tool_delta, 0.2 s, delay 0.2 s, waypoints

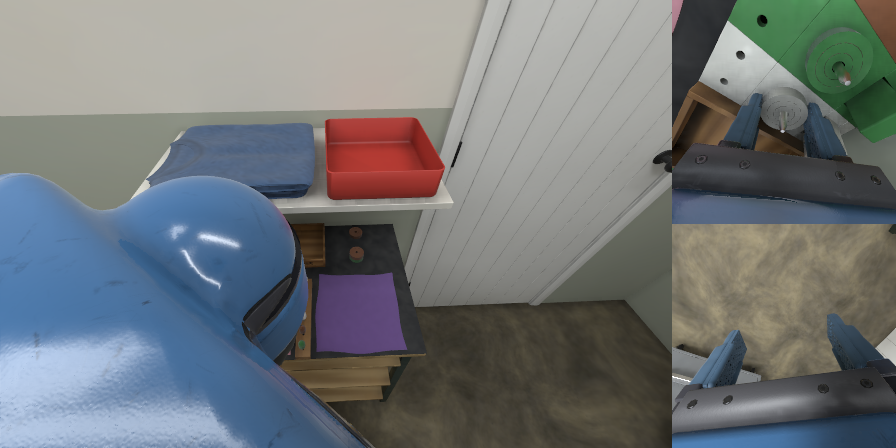R 627 783 -88, 0 100 0, -62 0 78, 94. L -256 740 623, 15 98 10, -54 0 84, 49. Head 52 46. Camera 776, 0 72 70, 100 0 0

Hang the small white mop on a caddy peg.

R500500500500500501500 L500500500500500500506 E499500
